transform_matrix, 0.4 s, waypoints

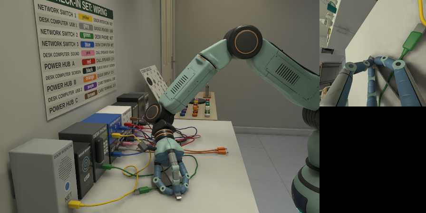R 431 288 15, -31 75 -58, 22 -54 -81, 9, tips 0 -7 145, 14 5 144, -14 5 145. Base. Camera 354 903 381, 18 -96 -22, -98 -19 -1
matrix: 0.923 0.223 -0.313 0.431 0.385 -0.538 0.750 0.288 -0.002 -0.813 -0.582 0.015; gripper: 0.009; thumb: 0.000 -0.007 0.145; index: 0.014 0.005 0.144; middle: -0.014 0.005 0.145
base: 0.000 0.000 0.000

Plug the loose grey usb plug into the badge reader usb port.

matrix: 0.923 0.222 -0.315 0.432 0.386 -0.544 0.745 0.288 -0.006 -0.809 -0.587 0.018; gripper: 0.000; thumb: 0.000 0.005 0.140; index: 0.000 -0.001 0.138; middle: 0.001 -0.001 0.137
